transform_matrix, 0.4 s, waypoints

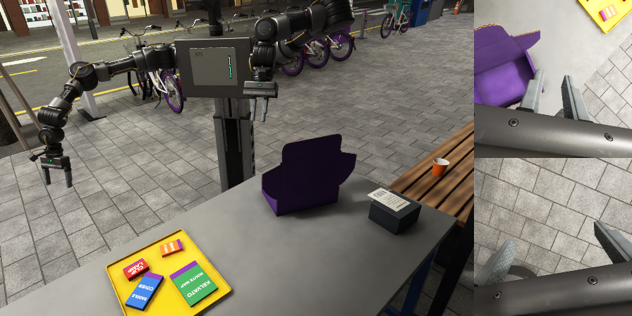R 611 -585 71, 28 -1 -96, -4 -100 0, 106. L 492 270 355, 46 -4 -88, -8 -100 0, 25. Base. Camera 1427 463 747, -83 -25 -50, -25 97 -7
right matrix: 0.960 -0.036 0.276 0.611 -0.035 -0.999 -0.009 -0.585 0.276 -0.001 -0.961 0.071; gripper: 0.106
left matrix: 0.882 -0.079 0.465 0.492 -0.070 -0.997 -0.038 0.270 0.466 0.001 -0.885 0.355; gripper: 0.025
base: 0.000 0.000 0.000

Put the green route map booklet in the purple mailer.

right matrix: 0.960 -0.036 0.277 0.610 -0.035 -0.999 -0.008 -0.585 0.277 -0.002 -0.961 0.071
left matrix: 0.881 -0.079 0.466 0.491 -0.070 -0.997 -0.037 0.270 0.467 0.000 -0.884 0.356
base: 0.076 0.000 -0.001
